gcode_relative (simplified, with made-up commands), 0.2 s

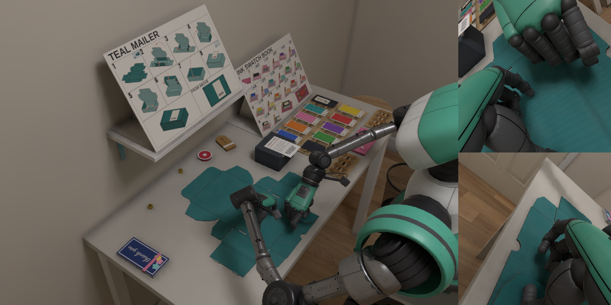R 381 -21 13, -1 14 -99, -1 99 14, 27, tips 16 18 106, 16 76 107, 7 43 74, -10 40 66, -21 39 60. L 476 37 16, 1 -1 -100, -1 100 -1, 55, tips 15 2 124, 15 -92 126, 6 -44 68, -10 -41 60, -21 -40 55. Base. Camera -13 855 1112, 47 -60 -64, -80 -60 -1

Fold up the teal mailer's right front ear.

T1 G91 G1 X-0.2 Y-16.9 Z22.9 A0.0 B0.0 C0.0 S27.2
T2 G91 G1 X0.0 Y0.0 Z0.0 A0.0 B0.0 C0.0 S40.3
T2 M100 (thumb) 0.0 2.0 0.0
T2 M100 (index) 0.1 -2.2 -0.7
T2 M100 (middle) 0.0 -0.1 1.4
T2 M100 (ring) 0.0 0.9 1.6
